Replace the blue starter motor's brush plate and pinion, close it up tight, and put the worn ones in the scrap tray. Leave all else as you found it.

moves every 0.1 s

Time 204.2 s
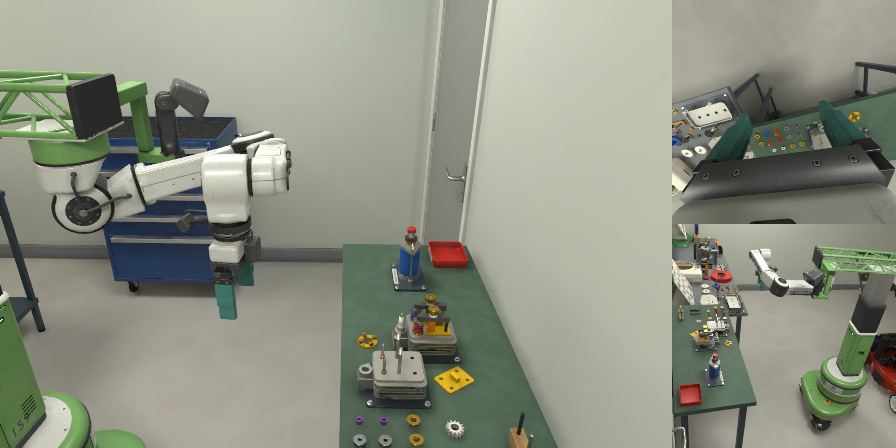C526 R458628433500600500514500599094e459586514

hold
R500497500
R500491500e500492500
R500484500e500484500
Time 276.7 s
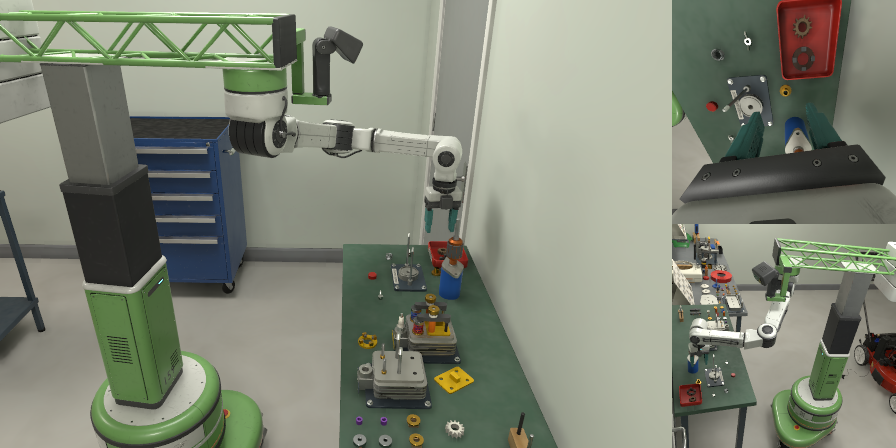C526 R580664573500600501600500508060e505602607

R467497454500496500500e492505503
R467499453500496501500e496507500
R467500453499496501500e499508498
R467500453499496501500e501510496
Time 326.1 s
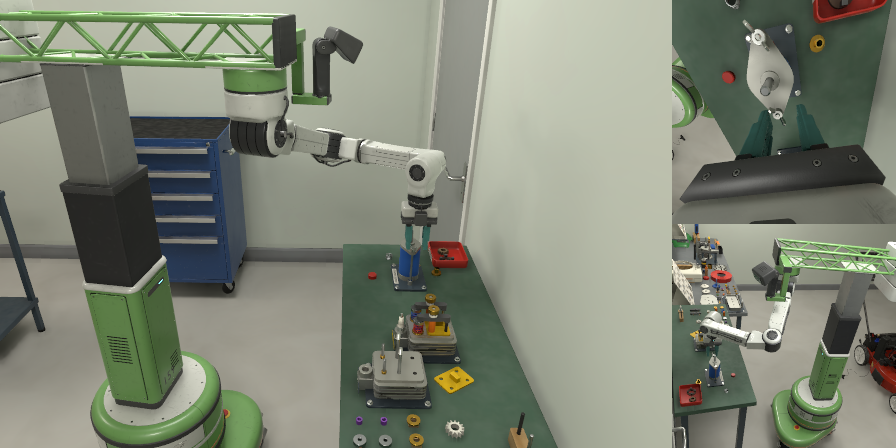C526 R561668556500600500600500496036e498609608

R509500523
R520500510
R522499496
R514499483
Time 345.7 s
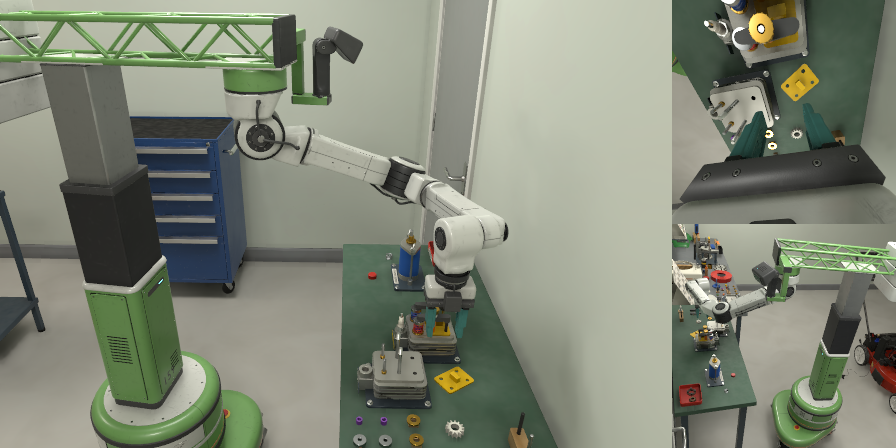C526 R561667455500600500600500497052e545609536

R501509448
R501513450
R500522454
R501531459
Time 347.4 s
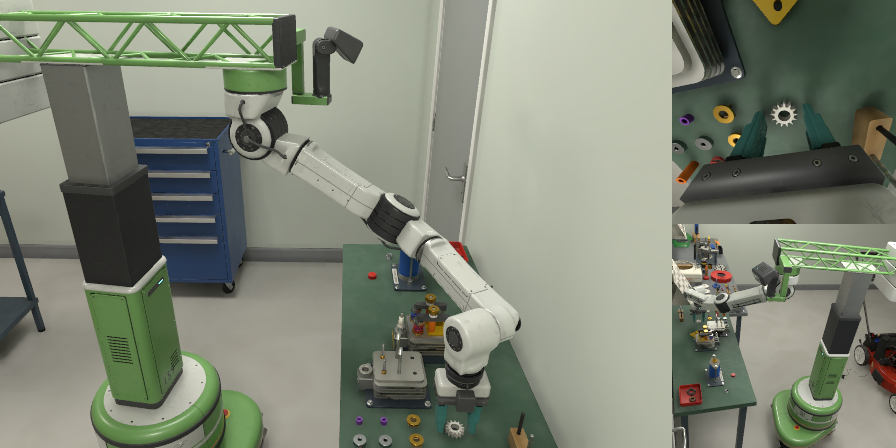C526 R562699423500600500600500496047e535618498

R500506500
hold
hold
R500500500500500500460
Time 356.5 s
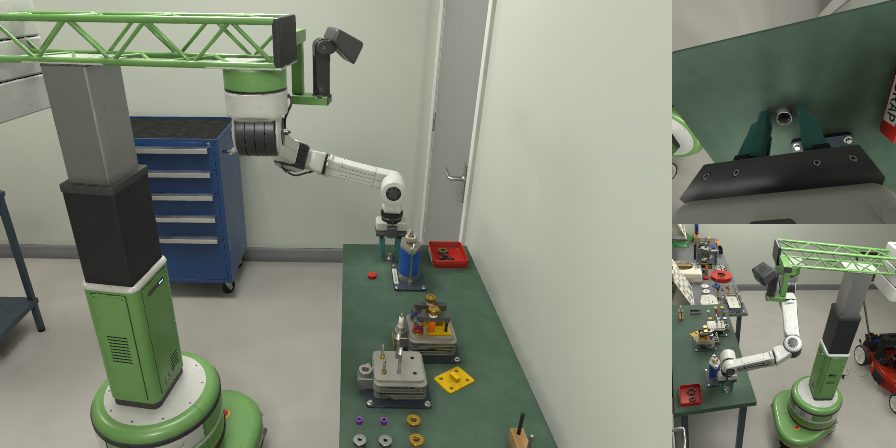C526 R548700597500600500600500497036e470618613

hold
hold
R500500500500500500474
hold
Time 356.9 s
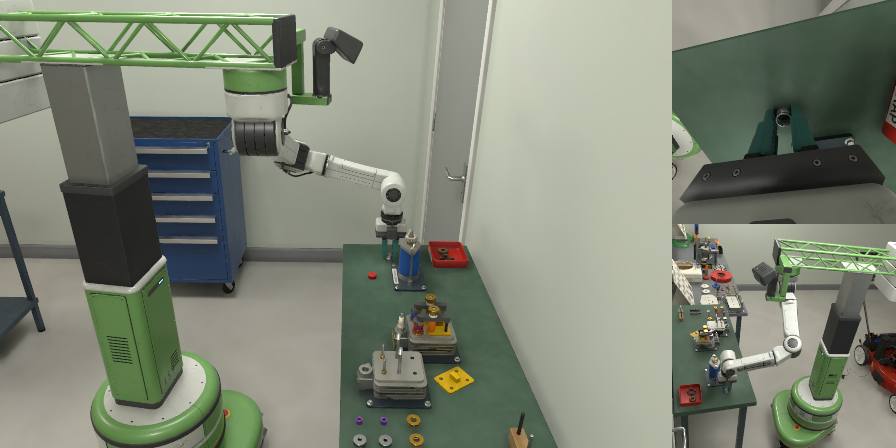C526 R548700597500600500600500497021e470618613

hold
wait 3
R500496500
R500489500
R500474500
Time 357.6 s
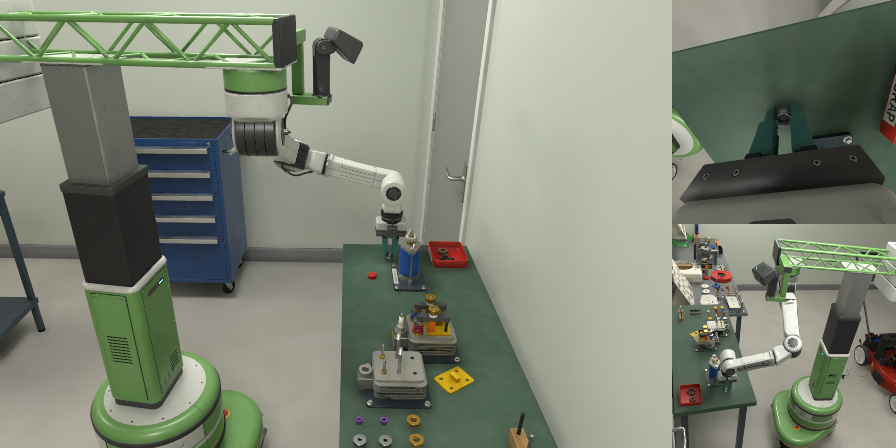C526 R548698597500600500600500497021e470618614

R501459499
R502449496e500473511
R503446492
R505447485
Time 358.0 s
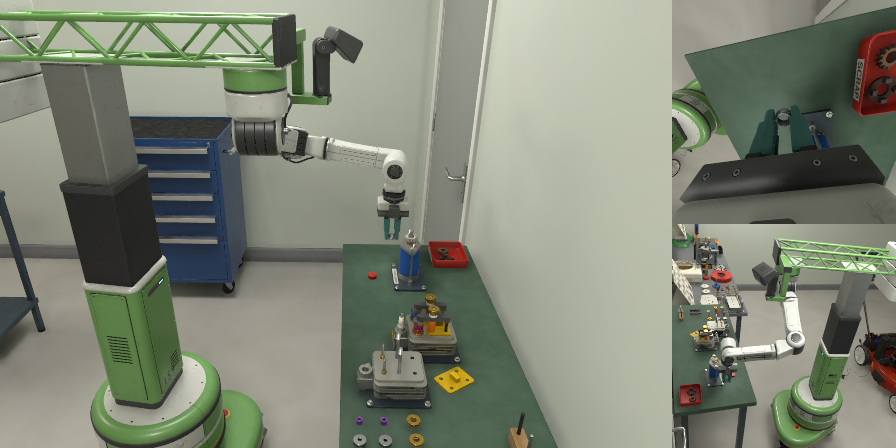C526 R549678596500600500600500497021e470608618

R508451477
R512458468
R515465461
R517473455e536487495
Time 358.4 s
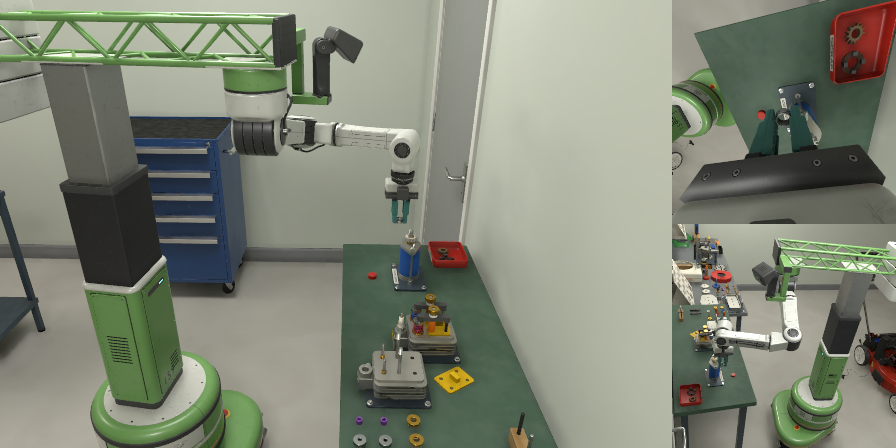C526 R553660583500600500600500497021e479600618

R517480454
R514493464
R509503476
R504506488500500500500
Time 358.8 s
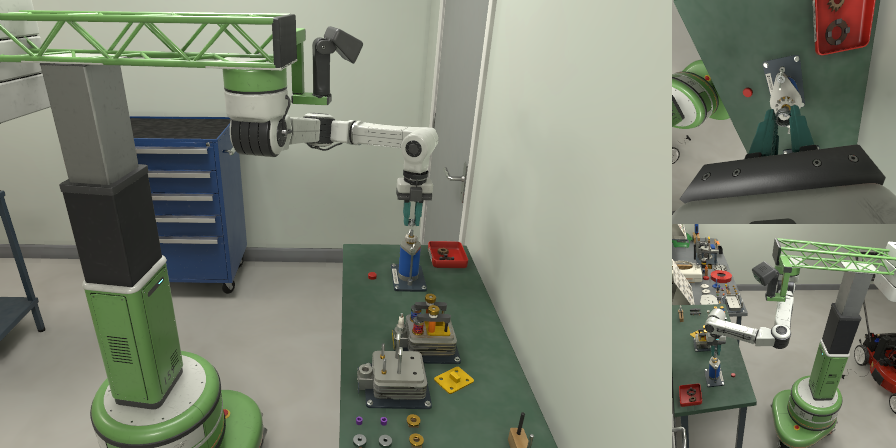C526 R559656568500600500600500497021e491599615

hold
hold
hold
hold
R500505500
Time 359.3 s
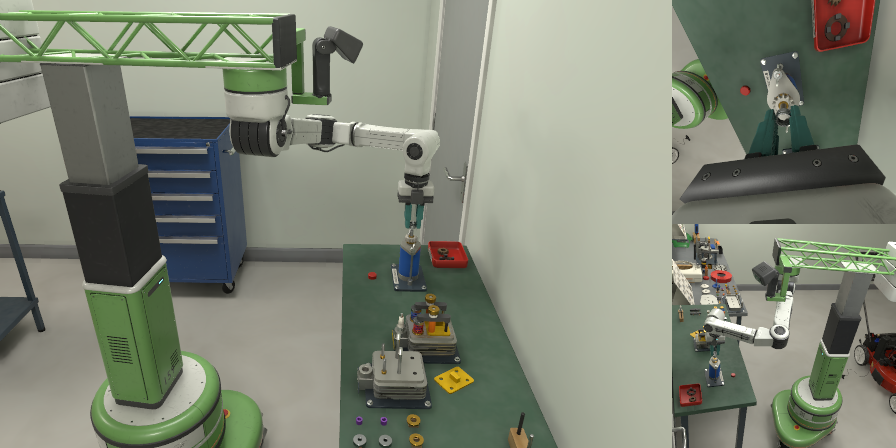C526 R559657566500600500600500496021e492599614

R500510500
R500513500
R500513500
R499512500
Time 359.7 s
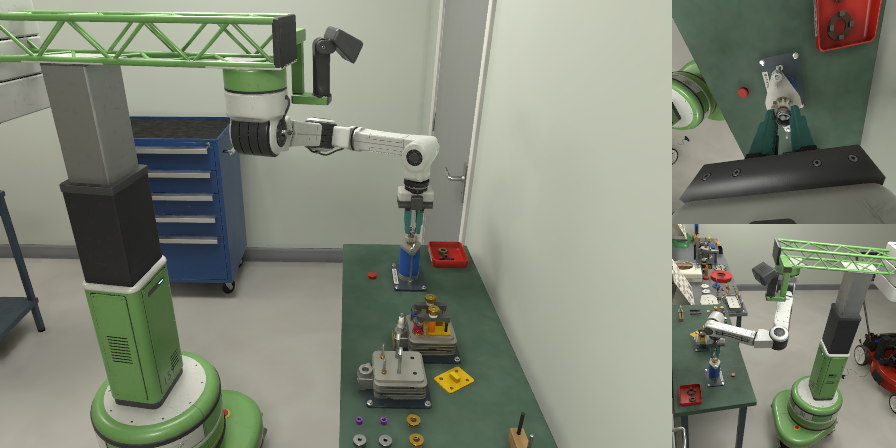C526 R559662566500600500600500496021e492602614

R499510500
R500506500
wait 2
R500501500500500500510
R500501500500500500509
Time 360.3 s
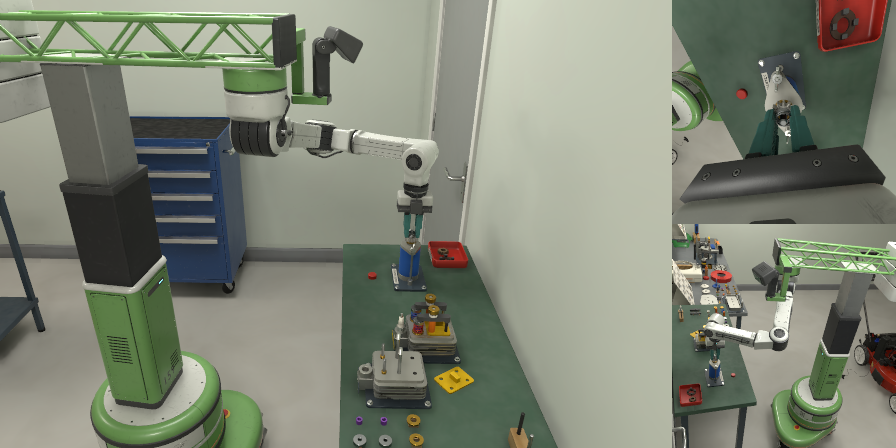C526 R559664566500600500600500497021e491604613

hold
hold
hold
hold
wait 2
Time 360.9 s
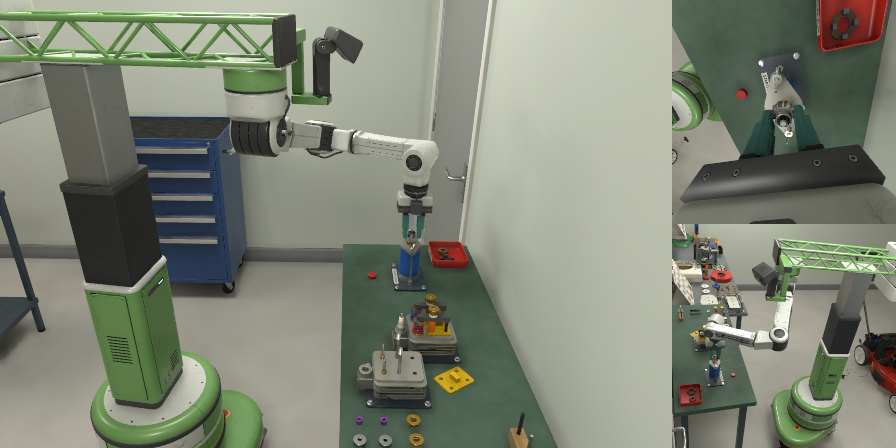C526 R559665566500600500600500497030e491604613

R500491500
R498482500500500500512
R491478500
R482481501e487489508
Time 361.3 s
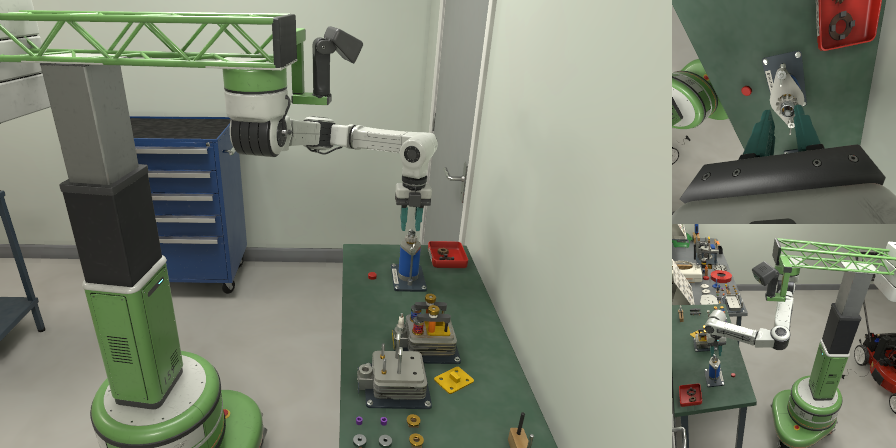C526 R557658566500600500600500496031e491601614

R469494502e475496510
R459511502e464507509
R457525501e461515506
R462534501
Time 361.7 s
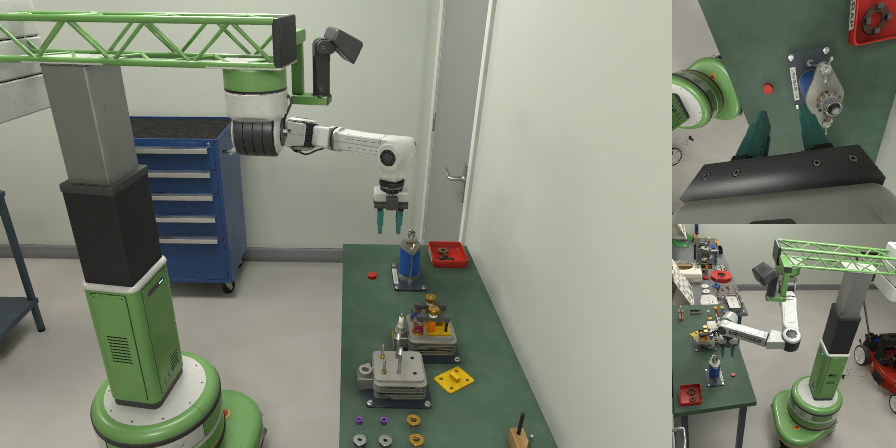C526 R541664567500600500600500497042e477603618

R471542501
R479546501
R486549500
R492549500
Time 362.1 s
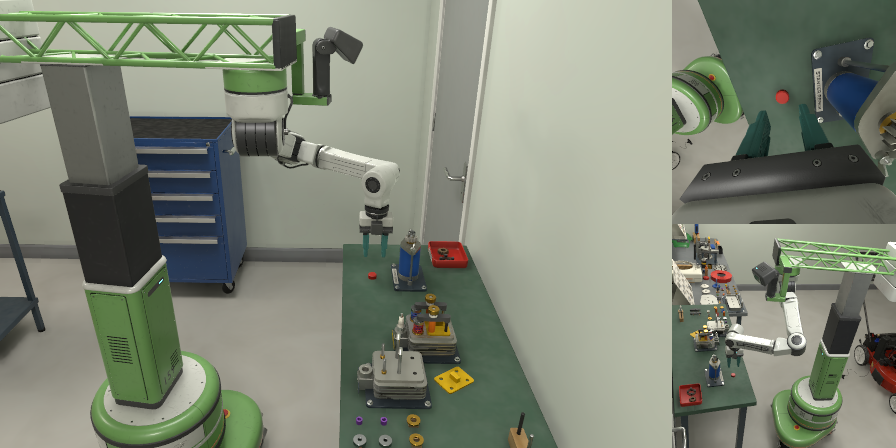C526 R532684568500600500600500496042e467613616

R496541500
R498530500
R500516500
hold
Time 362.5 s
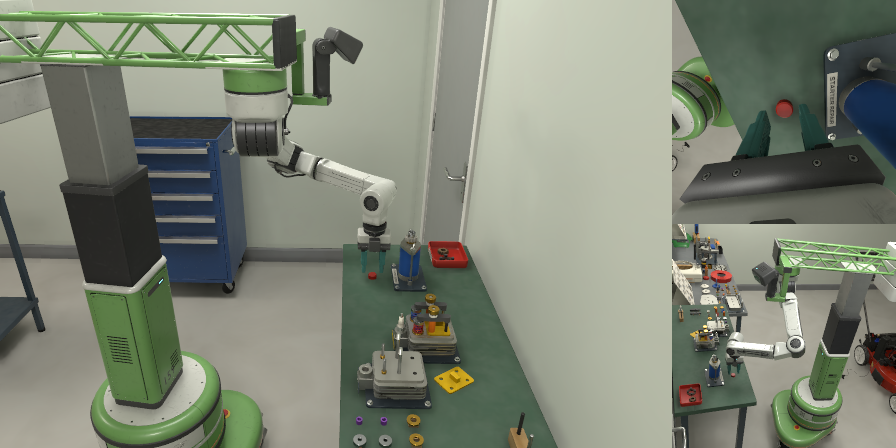C526 R532695568499600500600501497042e465619613

hold
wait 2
R500506501
R500512501500500499488
R500513500
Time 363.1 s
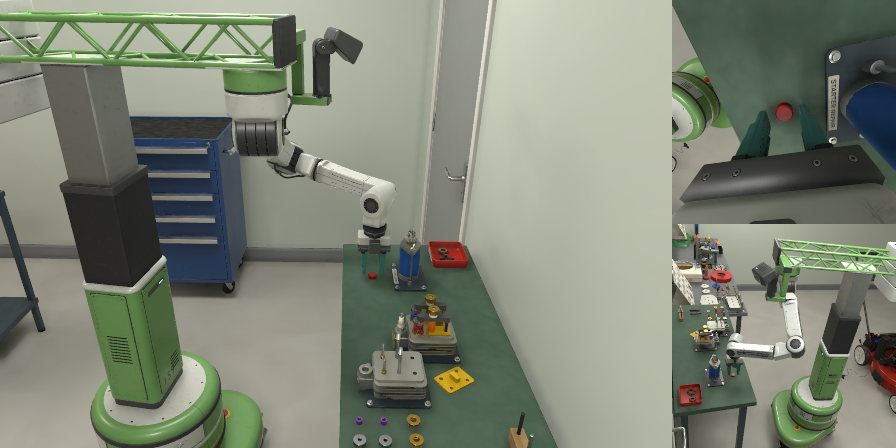C526 R532697568500600500600500497042e465620613

R500511500
hold
R500502500
hold
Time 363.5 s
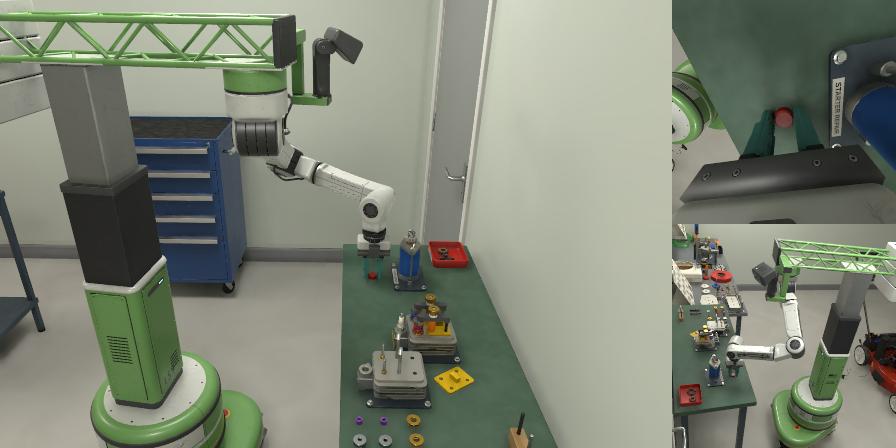C526 R532700568500600500600500496030e465621612

R500500499500500500470
hold
R500499500
hold
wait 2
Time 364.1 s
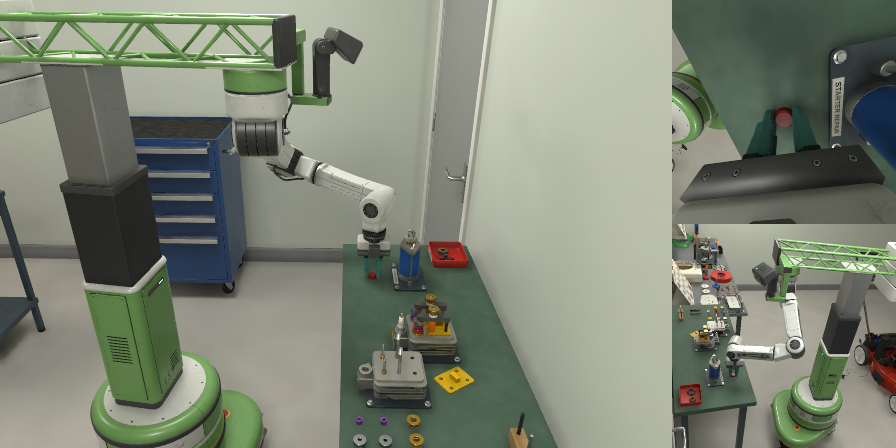C526 R532700568500600500600500496025e465621612

R500496500
R500490500
R501476500
R502462500
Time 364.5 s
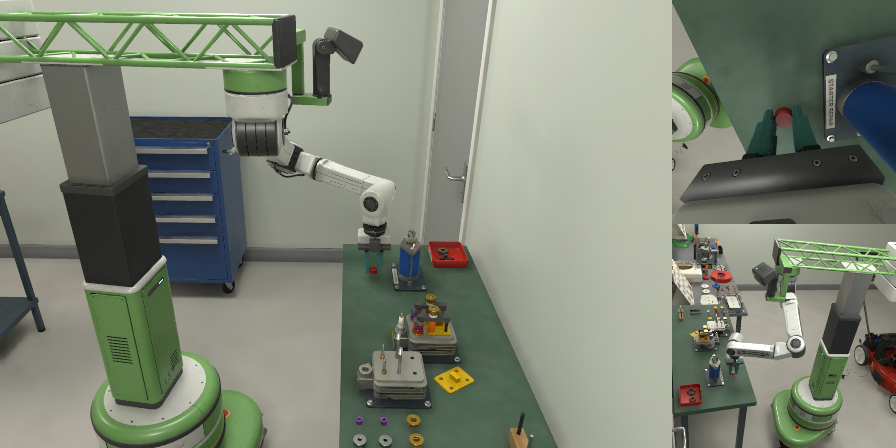C526 R532693568501600500600499496025e465619613

R504453499
R508450499
R514451499
R520453499
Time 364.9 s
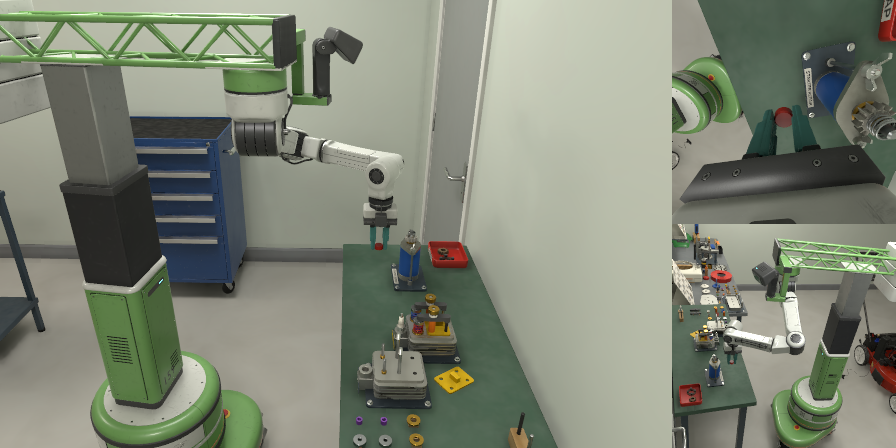C526 R537672568500600500600500496025e469610617

R528458499
R534463499
R539469498
R540476498
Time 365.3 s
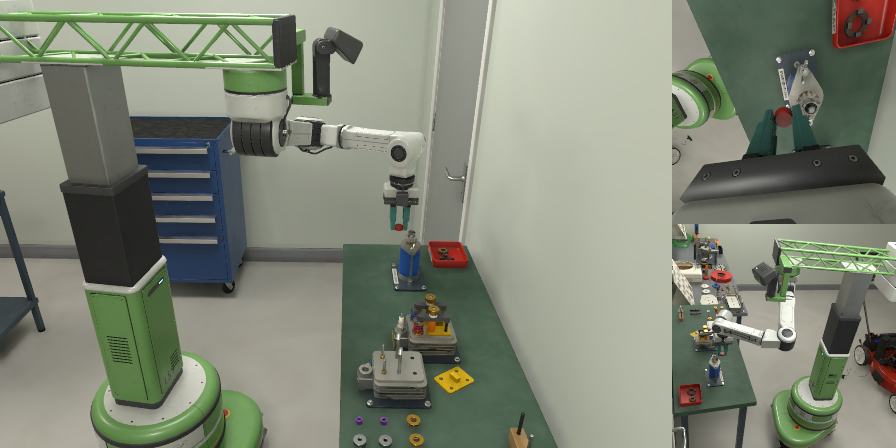C526 R552657567500600500600500496025e483602617

R532489499
R520501499e516496495
R509504499
R503502500
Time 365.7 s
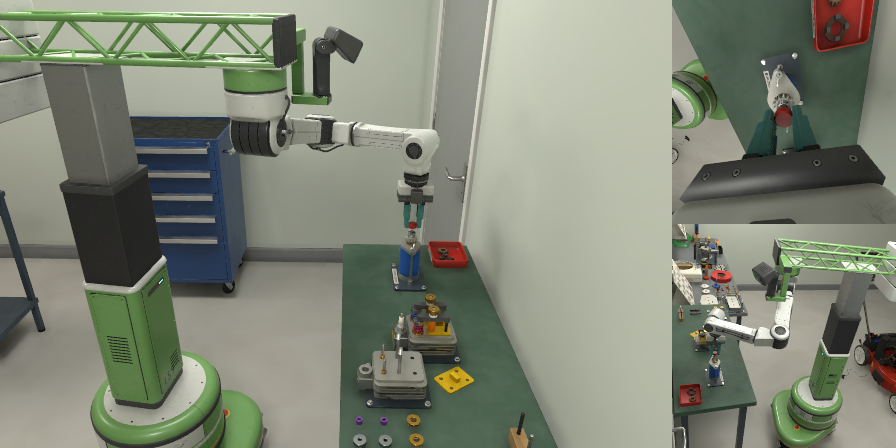C526 R559657567500600500600500496025e492599614

hold
hold
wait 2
R499503500
R499506500
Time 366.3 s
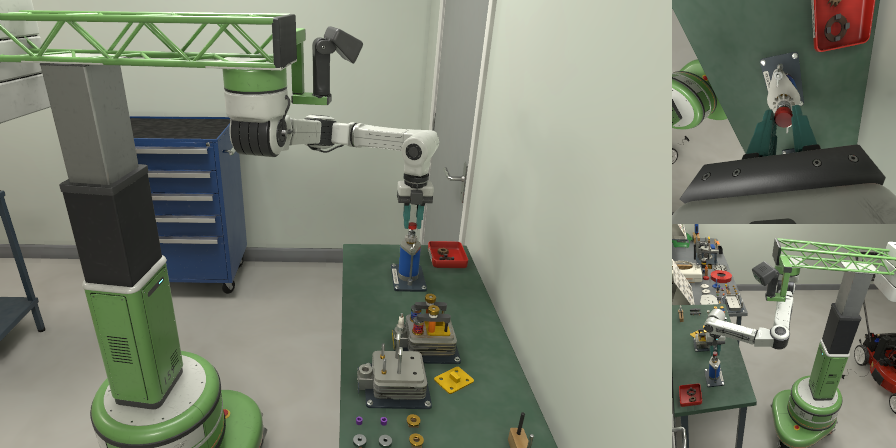C526 R559658567500600500600500496025e492600614

R500507500
R500507500
R500508500
R500509500
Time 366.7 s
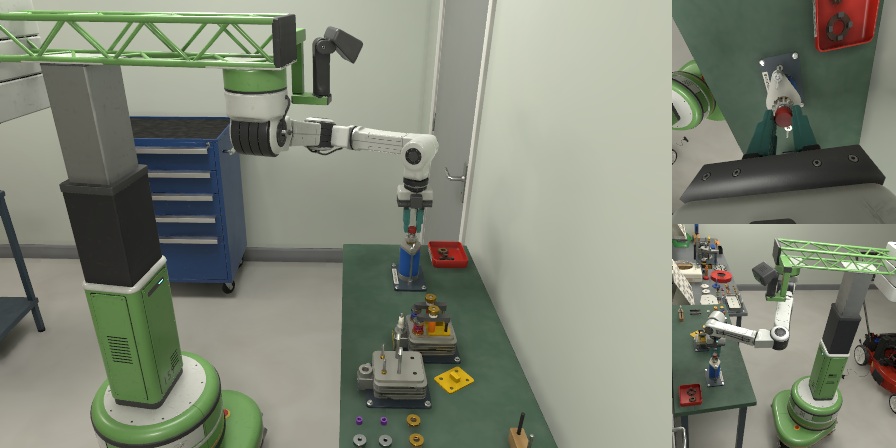C526 R559660567501600500600499497025e491602614

R500510500
R500513500
hold
hold
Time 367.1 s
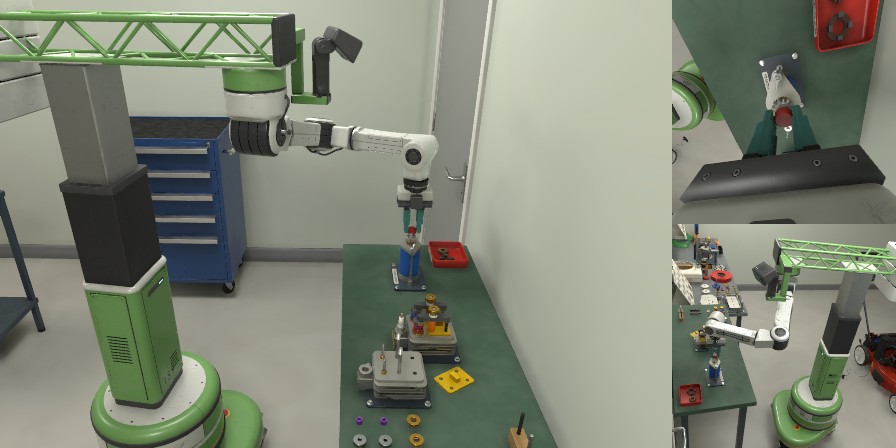C526 R559661567501600500600499497025e491602614

R499505500
R499499500
R500498500
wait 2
R500498500500500500516
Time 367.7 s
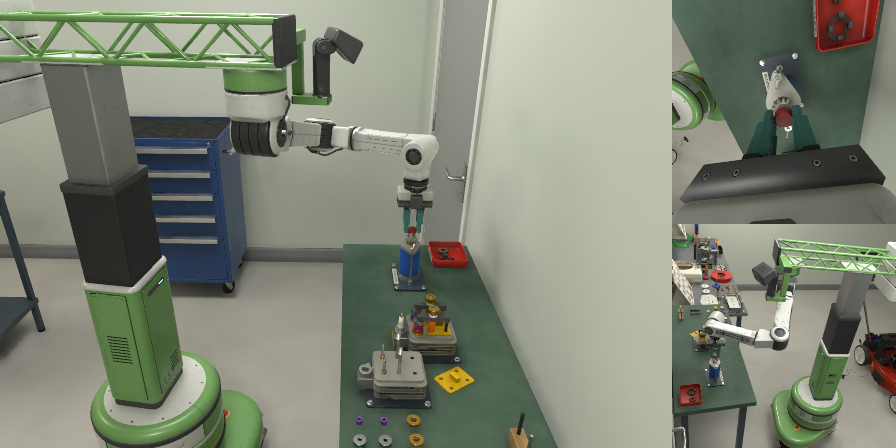C526 R559661567500600500600500497025e491602614

hold
hold
hold
hold
hold
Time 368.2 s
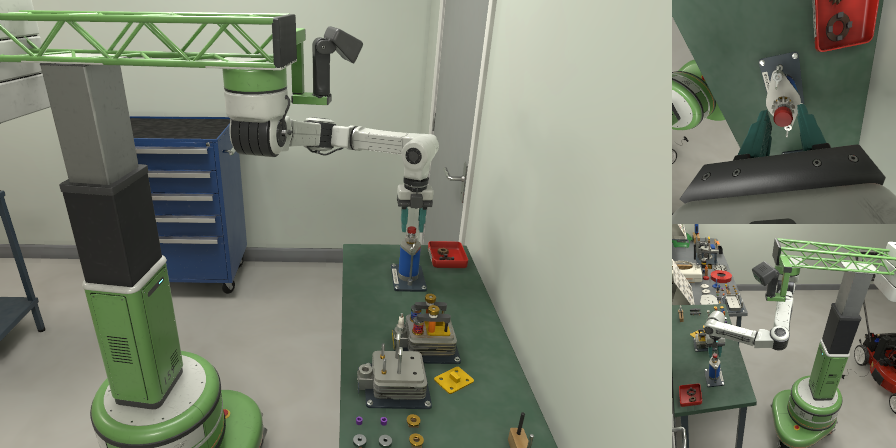C526 R559660567500600500600500497041e491602614

hold
hold
R499494500
R499484500
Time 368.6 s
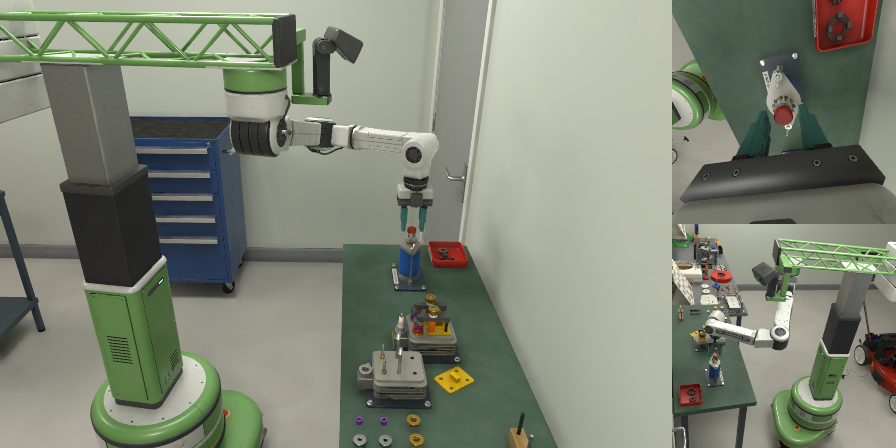C526 R559658567500600500600500497041e491601614

R500473500
R500464500
R500464500e505477503
R500471500
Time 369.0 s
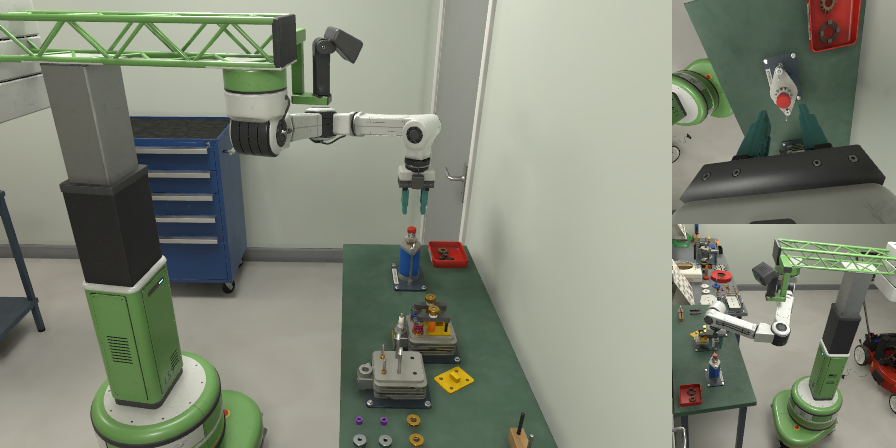C526 R559644567501600500600499497041e493594615

R500482500
R500492499
hold
hold
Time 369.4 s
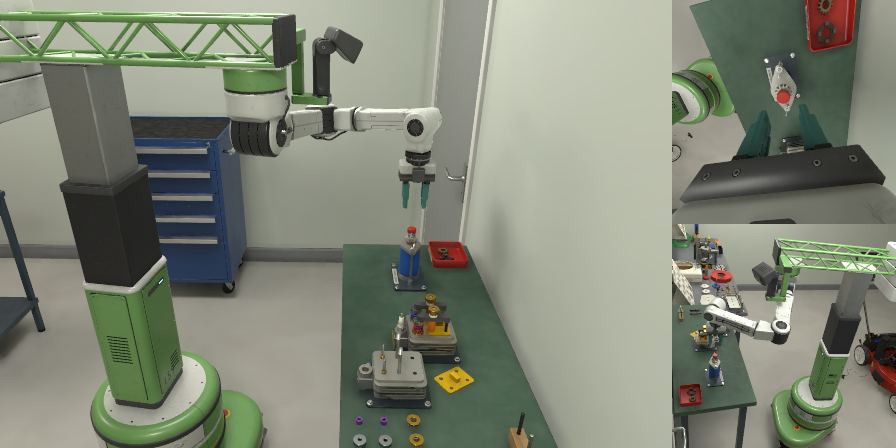C526 R559641567500600500600500497041e493591616

hold
hold
hold
hold
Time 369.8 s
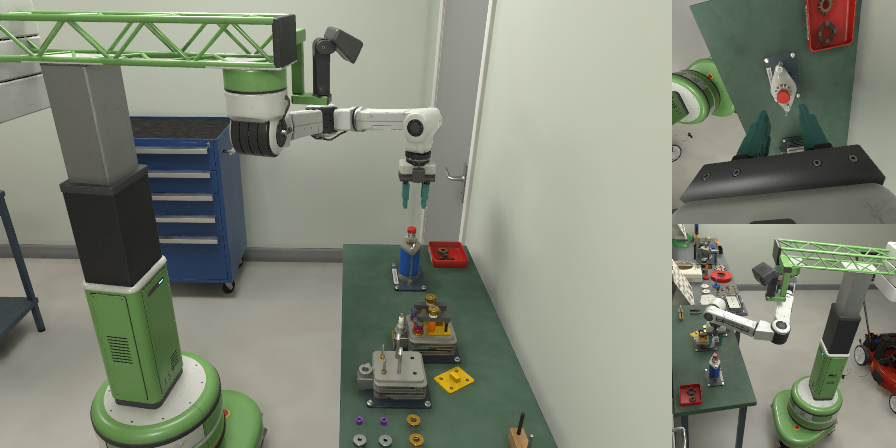C526 R559641567500600500600500497041e493591616

hold
hold
hold
hold
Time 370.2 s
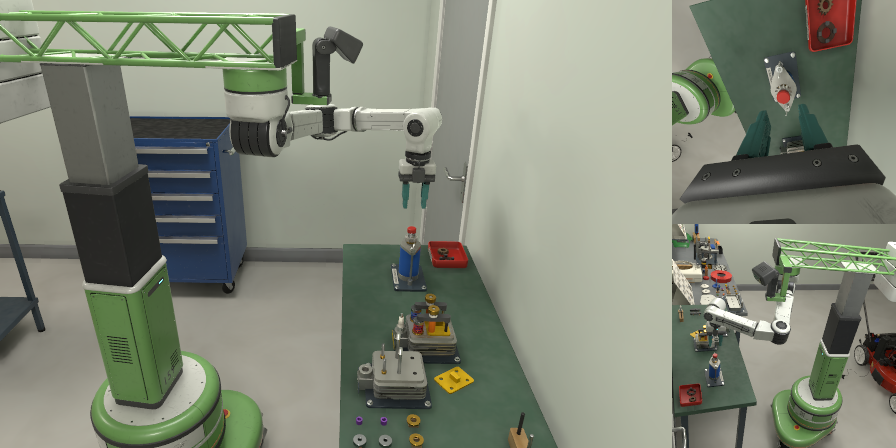C526 R559641567500600500600500497041e493591616

done
